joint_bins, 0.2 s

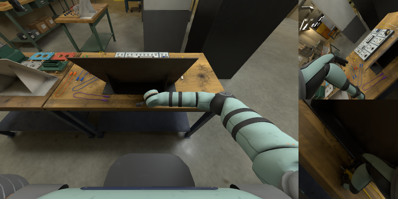R joints 67 25 -80 89 52 -85 111, 504 4 -3, 0 1 -100, 100 6 0, 3, tips 15 27 90, 16 48 90, 5 37 53. L joints 96 95 -42 101 136 -119 74, 433 357 494, 0 0 -100, -100 0 0, 81, tips 13 10 103, 18 -89 104, 3 -90 105. Torso joints 270. Base. Head 0 49. Camera 120 2 568, 58 0 -81, 0 -100 0

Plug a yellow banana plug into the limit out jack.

128 129 129 129 129 127 128 2 128 128 128 128 128 128 128 128 128 128 128 128 128 128 128 128 255 128 128 128 128 128 128 128 128 128 128 128 128 128 128 128
